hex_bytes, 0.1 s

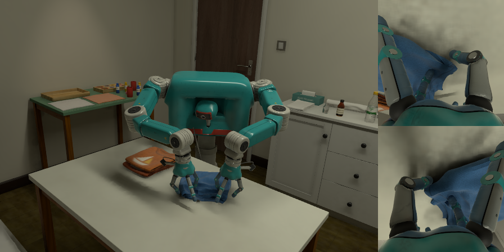R 6 627 1038, 9 100 2, 92 -9 37, 44, tips 0 -29 123, 96 0 109, 0 29 123, -96 0 109. L 167 626 1029, -9 99 5, 86 11 -49, 45, tips 0 29 123, 96 0 109, 0 -29 123, -96 0 108. Base. Camera 655, 1 33 94, 100 -3 0

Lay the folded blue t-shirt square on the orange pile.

8017FC814800800800A5F80080080080080080080080080080080080080080381F800800800A54800800800800800800800800800800800800800800800
